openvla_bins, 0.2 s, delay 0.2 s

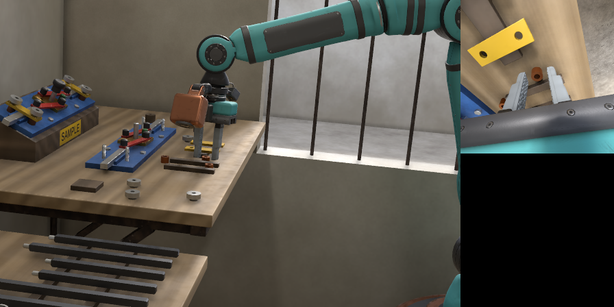R -53 -1 1725, -10 98 16, 93 15 -33, 32. Camera 447, 7 -97 -24

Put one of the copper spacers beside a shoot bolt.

128 128 128 128 128 128 0
